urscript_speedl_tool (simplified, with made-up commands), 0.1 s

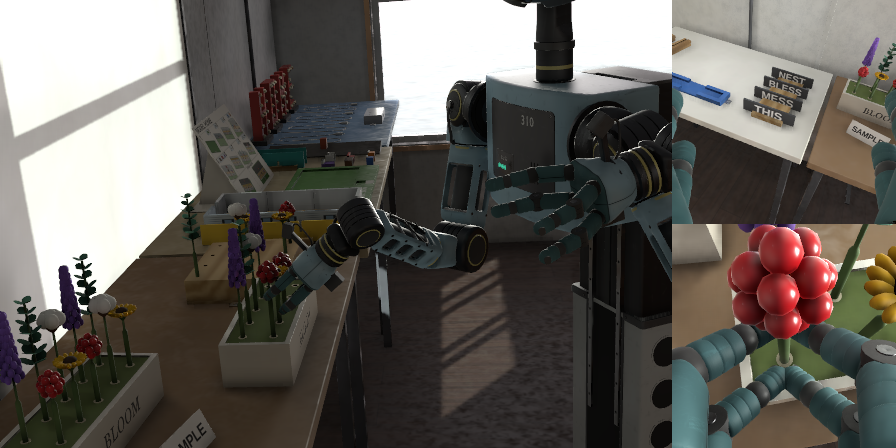R -150 600 1511, -71 67 21, 28 0 96, 2, tips 19 -9 130, 19 9 130, -19 5 130, -19 -4 130. L 192 316 999, -95 23 -20, -24 -13 96, 112, tips 19 66 131, 19 -66 131, -19 -66 131, -19 66 131. Base. Camera 752, -2 29 96, 100 8 0

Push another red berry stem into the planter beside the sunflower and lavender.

right: speedl(in_tool([-0.041, -0.002, 0.037, 0.00, 0.00, 0.00]), a=5)
right: rq_move(255)
right: set_thumb([0.000, 0.000, 0.000])
right: set_index([0.000, 0.000, 0.000])
right: set_middle([0.000, 0.000, 0.000])
right: set_ring([0.000, 0.000, 0.000])
left: speedl(in_tool([0.000, 0.000, 0.000, 0.00, 0.00, 0.00]), a=5)
left: rq_move(0)
left: set_thumb([0.000, 0.000, 0.000])
left: set_index([0.000, 0.000, 0.000])
left: set_middle([0.000, 0.000, 0.000])
left: set_ring([0.000, 0.000, 0.000])
set_base([0.000, 0.000, 0.00])
